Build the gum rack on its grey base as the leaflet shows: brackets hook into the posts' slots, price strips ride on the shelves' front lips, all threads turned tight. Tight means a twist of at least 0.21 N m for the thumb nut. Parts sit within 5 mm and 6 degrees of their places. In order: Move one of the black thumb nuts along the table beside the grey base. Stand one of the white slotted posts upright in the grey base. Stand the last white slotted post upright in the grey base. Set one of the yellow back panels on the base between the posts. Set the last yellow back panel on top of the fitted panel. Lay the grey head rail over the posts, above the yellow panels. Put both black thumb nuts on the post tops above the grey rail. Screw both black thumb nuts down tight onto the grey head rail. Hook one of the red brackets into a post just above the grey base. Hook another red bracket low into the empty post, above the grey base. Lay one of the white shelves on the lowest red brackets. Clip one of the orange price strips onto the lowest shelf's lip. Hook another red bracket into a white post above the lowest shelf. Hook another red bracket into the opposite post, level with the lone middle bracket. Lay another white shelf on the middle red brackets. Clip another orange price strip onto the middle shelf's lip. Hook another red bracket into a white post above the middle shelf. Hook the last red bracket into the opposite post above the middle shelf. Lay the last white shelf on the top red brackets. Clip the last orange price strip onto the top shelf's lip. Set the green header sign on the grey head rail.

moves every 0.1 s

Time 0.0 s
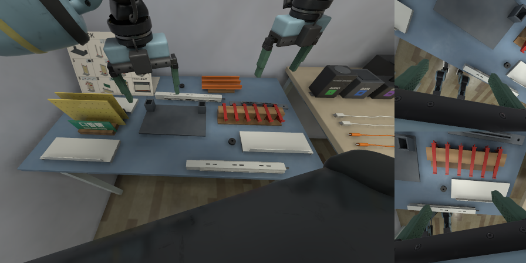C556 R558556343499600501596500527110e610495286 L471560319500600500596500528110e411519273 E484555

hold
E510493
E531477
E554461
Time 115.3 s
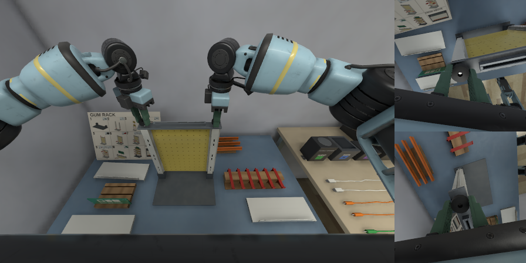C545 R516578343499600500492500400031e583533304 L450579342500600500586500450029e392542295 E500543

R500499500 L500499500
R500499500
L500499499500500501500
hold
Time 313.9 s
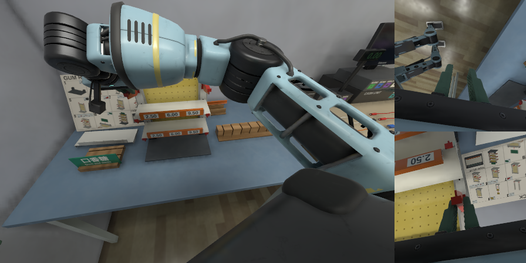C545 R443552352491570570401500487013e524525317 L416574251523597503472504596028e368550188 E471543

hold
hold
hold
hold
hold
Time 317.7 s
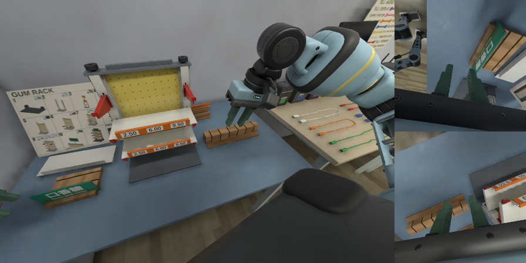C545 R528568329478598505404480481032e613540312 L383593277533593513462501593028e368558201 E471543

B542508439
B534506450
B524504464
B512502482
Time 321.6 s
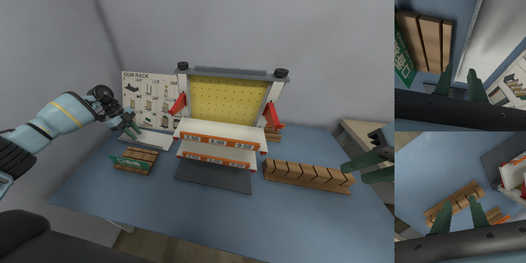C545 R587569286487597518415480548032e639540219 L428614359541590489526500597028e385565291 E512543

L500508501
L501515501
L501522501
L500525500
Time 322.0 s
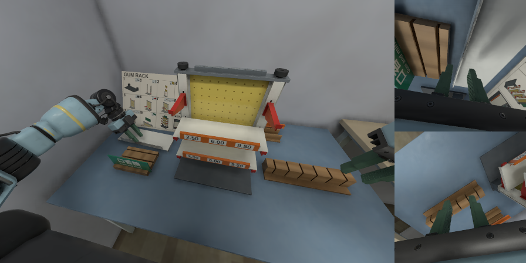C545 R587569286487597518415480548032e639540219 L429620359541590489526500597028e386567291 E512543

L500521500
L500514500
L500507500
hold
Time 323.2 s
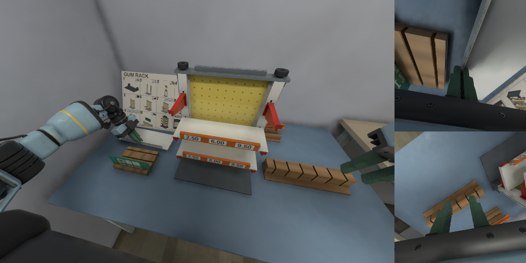C545 R587569286487598518415480548032e639540219 L428623359540591489526501597003e387569291 E512543

L500462496501500498500
L499455491501500497500
L498450487502500497500
L498448483502500496500
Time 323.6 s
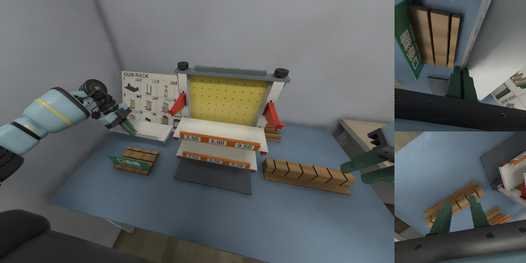C545 R587569286487597518415480548032e639540219 L428604355543590491526498597003e381563288 E512543

L499448480501500496500
L500448479501500496500
L501448478501500497500
L502448477501500497500e487483489
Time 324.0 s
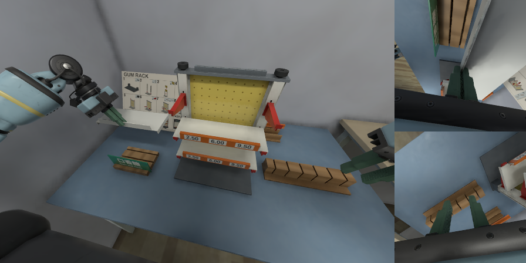C545 R587569286487598518415480548032e639540219 L428581345548588492525495597003e374556282 E512543

L504450476501500497500e488482489
L506451475501500497500
L509451475501499497500
L512452474
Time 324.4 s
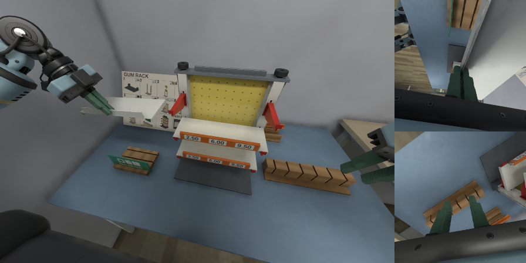C545 R587569286487598518415480548032e639540219 L431560334551586494524493597003e370550279 E512543

L516455473
L519457472500500498500
L525460472
L530464472
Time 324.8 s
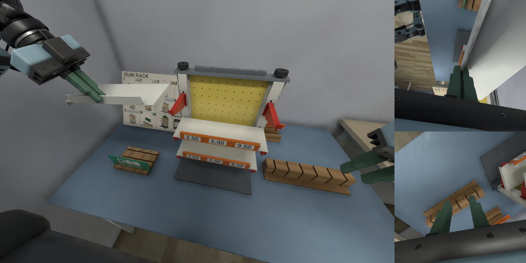C545 R587569286487598518415480548032e640540219 L441543322552585494523493597003e371545281 E512543

L536469473500500500500e514484515
L542474475500499501500
L547481478
L549487482500500500500
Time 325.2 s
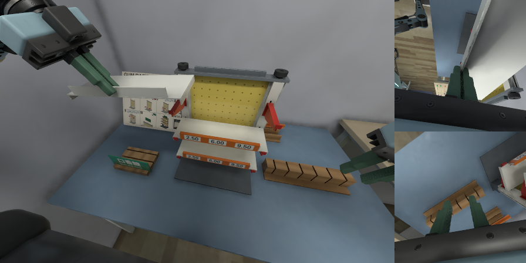C545 R587569286487598518415480548032e639540219 L459533312551586494522494597003e379538289 E512543

L551492485499500501500
L553495487499500502500
L554499490500500502500
L554502493500499502500e541486519
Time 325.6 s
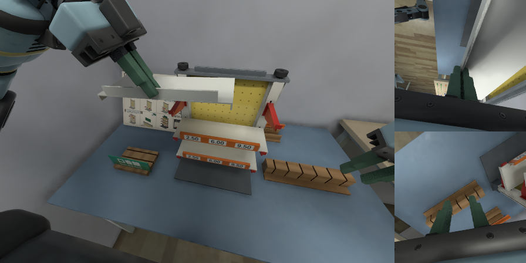C545 R587569286487598518415480548032e639540219 L483532307547588493522496597003e396533300 E512543

L553504497499499502500e540488516
L553506500499500502500
L552510505499500502500
L548513509500499502500
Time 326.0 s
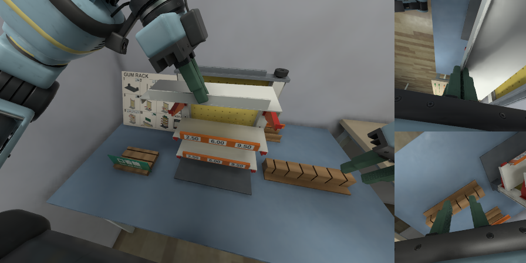C545 R587569286487598518415480548032e639540219 L506535308543590491522499598003e415529306 E512543

L536513513500499502500
L522512515
L510508511500500501500
L503503505
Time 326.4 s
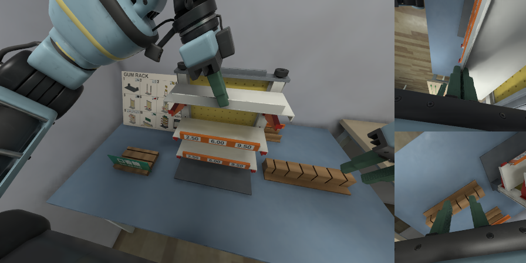C545 R587569286487598518415480548032e639540219 L514540312541591490521501598003e426529308 E512543

L500499502
hold
hold
L501501502501500501500
L502504503501500502500
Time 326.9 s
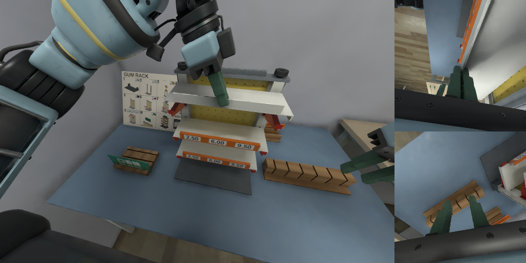C545 R587569286487598518415480548032e639540219 L515541313540591491521500598003e427529308 E512543

L502506503501500503500
L502507503501500503500
L501508502501500502500
L500508501
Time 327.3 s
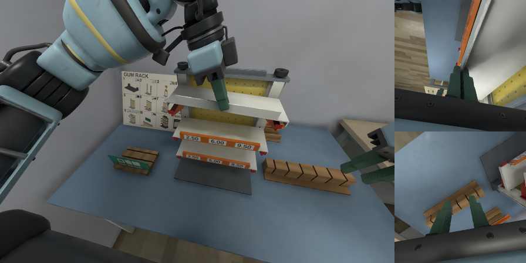C545 R587569286487598518415480548032e639540219 L515544314537593492521500598003e428530309 E512543

L498505501
L497502502
L497502501500500498500
L499503500500500497500
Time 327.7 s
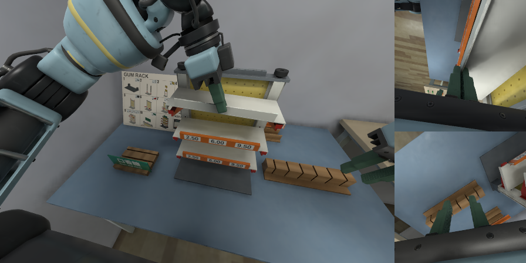C545 R587569286487597518415480548032e639540219 L514546314538592492521500598003e427531309 E512543

L500502501500500497500
L500501502500500498500
L501501503
L501501504500500499500
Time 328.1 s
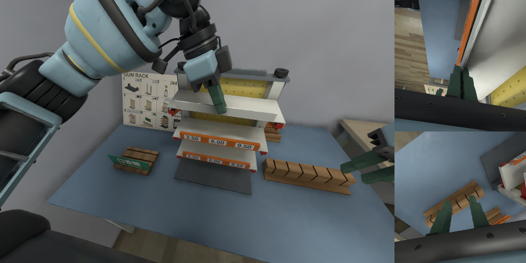C545 R587569286487597518415480548032e639540219 L515547315540591491521500598003e426533309 E512543

L501503503
L500504502
L500505501
L500504500
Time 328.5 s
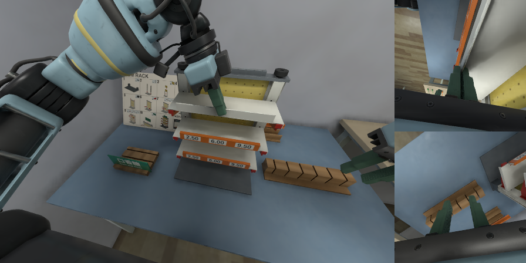C545 R587569286487597518415480548032e639540219 L515549316541591491521500598003e426534309 E512543

hold
hold
hold
R500500500500500500496 L500501500500500501525
hold
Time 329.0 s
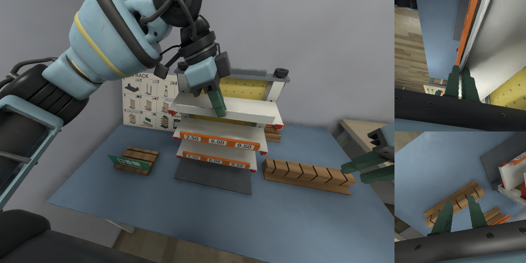C545 R587569286487597518415480548028e639540219 L515549316541591491521500598014e425535309 E512543

hold
L500500500500500500500
hold
hold
R504502501499503500500 L497494501
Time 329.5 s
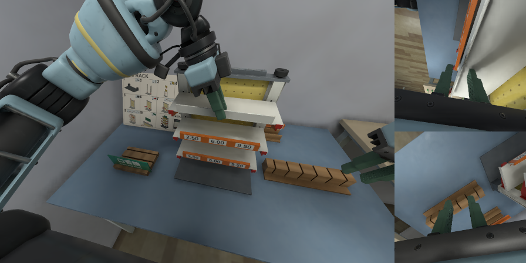C545 R587569286487598518415480548028e639540219 L515549316540591491521500598028e425535309 E512543

R511507502497507500500 L492482502
R517511502495512499500 L483472500499500499500
R520514502494515499500 L473469494498500499500
R522515502494516499500 L462473492497500500500
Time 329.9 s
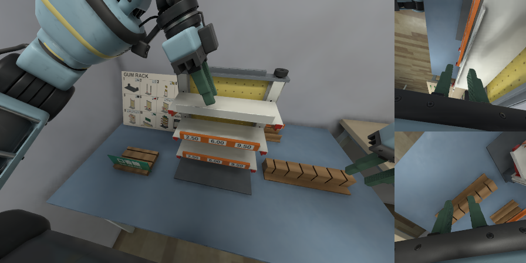C545 R594574287490599512425485565028e640541219 L506538315542590490521501598028e421531308 E512543

R523515501494516498500 L454481492496499500500
R523516501494517497500 L449491495496499500500e459502489
R523516502495517497500 L447502499496500501500
R523515502495517497500 L448513500495501501500
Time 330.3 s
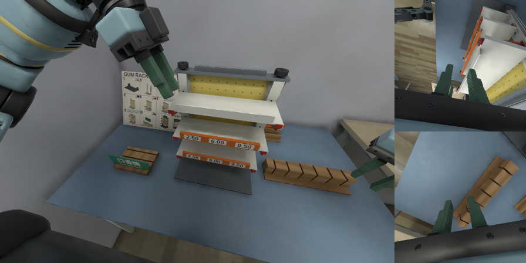C545 R605580288496600506444493582028e640543218 L484535313542590485520507598028e405531303 E512543

R524514502495517497500 L452523498495501501500
R524514503495517497500 L462529490496500501500
R524514503496517497500 L477532477496500501500
R524513503496517496500 L488528470497501501500
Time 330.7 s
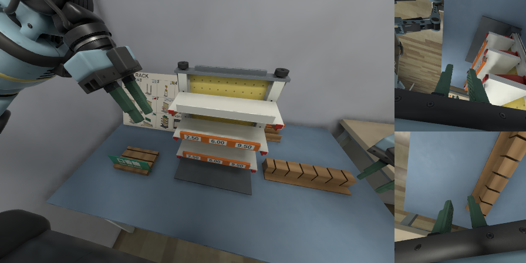C545 R615586289501600499467501594028e640545218 L470548306541589480521513597028e389540296 E512543

R525512503496516495500e499498505 L492517471
R525512504496516495500 L494508479
R525510505497516495500 L497503491499500500500e494498495
R522509505497515496500
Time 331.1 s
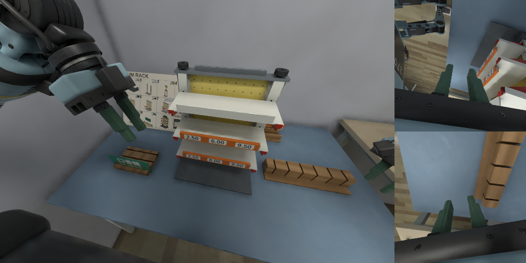C545 R626591291506599492491508599028e639545220 L468551299540589478521514597028e383543292 E512543

R518507504498512497500
R512504503498508497500 L500500500
R505501501
hold
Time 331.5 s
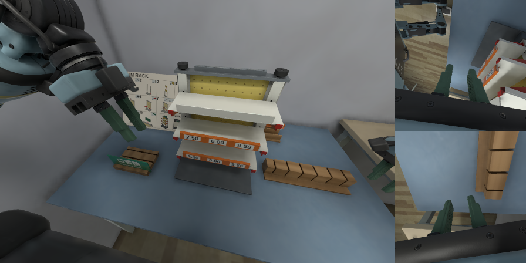C545 R630593292509599489501511599028e639545222 L468551299540589478521514597028e383542292 E512543

hold
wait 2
B500500501
B500497507
B500493517
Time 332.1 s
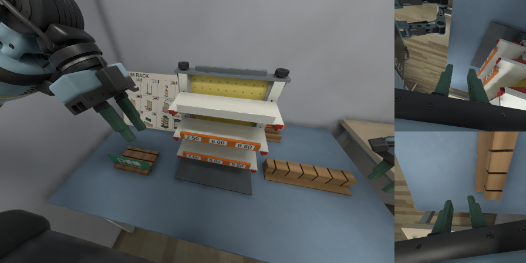C545 R630593292509599489501511599028e639545223 L468551299540589478521514597028e383542292 E512543

B501488530
B502483541
B502478552
B503474561
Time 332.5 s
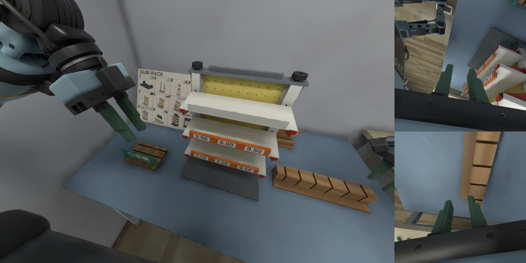C545 R630593292509599489501511599028e639545222 L468551299540589478521514597028e383542292 E512543

B503472568
B504470573
B504469576
B504468577
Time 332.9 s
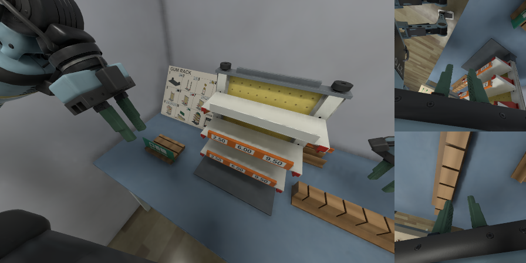C545 R630593292509599489501511599028e639545222 L468551299540589478521514597028e383542292 E512543

B504469576
B504470573
B504472568
B503475560
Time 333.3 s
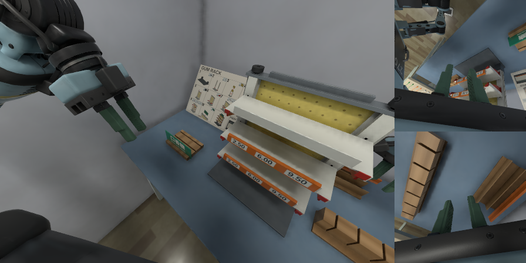C545 R630593292509599489501511599028e639545222 L468551299540589478521514597028e383542292 E512543

B503479552
B502483542
B501488530
B500493517
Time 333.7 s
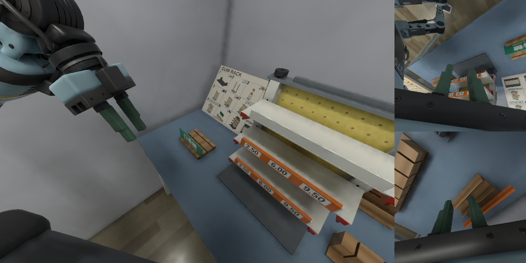C545 R630593292509599489501511599028e639545222 L468551299540589478521514597028e383542292 E512543

hold
hold
hold
hold
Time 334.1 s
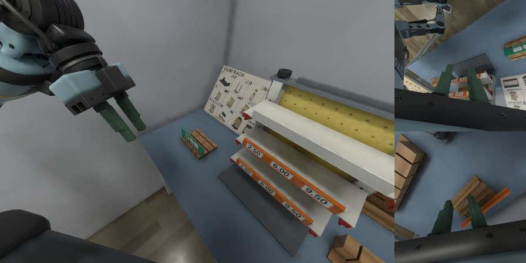C545 R630593292509599489501511599028e639545222 L468551299540589478521514597028e383542292 E512543

hold
E496500
E476500
E445500
E412500
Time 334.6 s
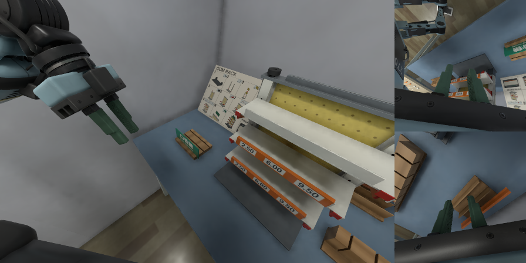C545 R624593303510599490493511599028e639545234 L462551296542589482513514598028e378542282 E507543

E391500
E388500
E404500
E436500
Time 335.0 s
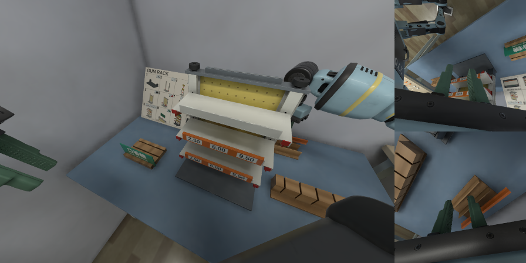C545 R578593350513599495449511586028e622545295 L436551273546589502468514594028e367542222 E481543

hold
hold
hold
hold
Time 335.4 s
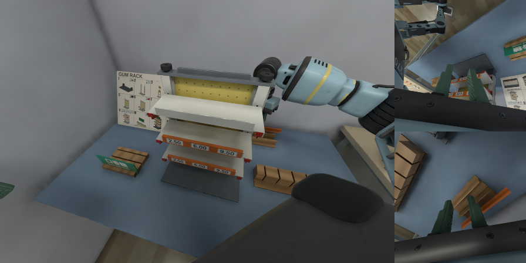C545 R564593359513599497440511579028e613545309 L431551265545589508457514589028e369542207 E474543

hold
hold
R504503505500505498500
R509507511501510496500
R512509516501513495500
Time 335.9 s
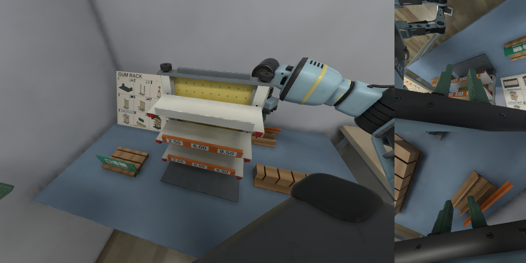C545 R566595362517599496448512585028e612546310 L431551265545589508457514589028e369542207 E474543

R514509519501515495500
R514509519502515494500
R515509519503515493500
R514509520503516494500
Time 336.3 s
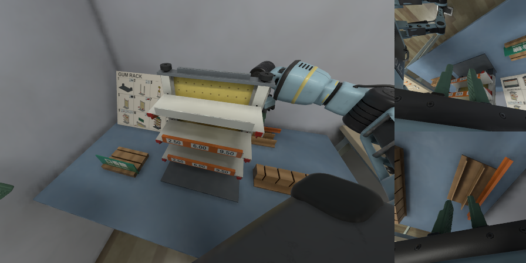C545 R572599370524597494470514595028e608547313 L431551265545589508457514589028e369542207 E474543

R515509520503516494500
R514509520503515493500
R514509519504515493500
R514510519504515493500
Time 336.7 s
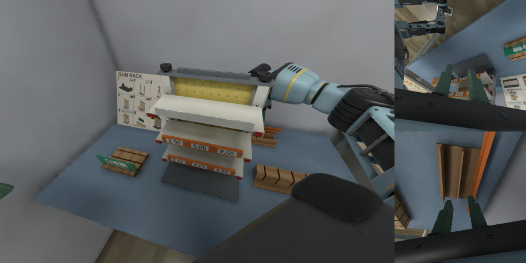C545 R579603379531595491495511599028e601549317 L431551265545589508457514589028e369542207 E474543

R514511518504515493500
R512513517505514494500
R511514515505514494500
R508514510504512494500
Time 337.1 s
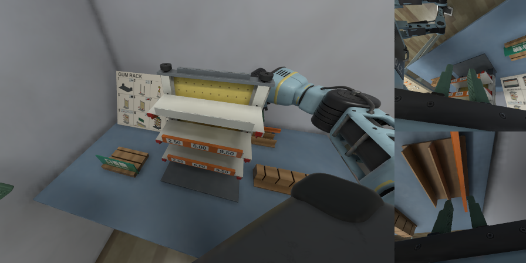C545 R584608385538592489518505598028e593551320 L431551265545589508457514589028e369542207 E474543

R504513505503508496500
R502507502502504498500
hold
R500500500
hold
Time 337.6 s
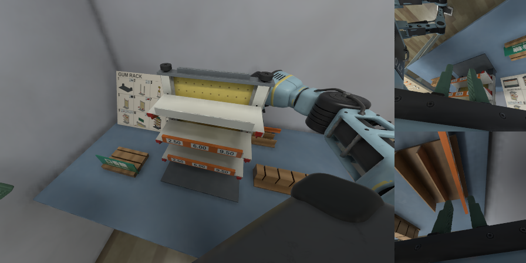C545 R584611386540591489523502597028e590553321 L431551265545589508457514589028e369542207 E474543

R500501500
R499507500501500500500e501499499
R499514500
R500519501
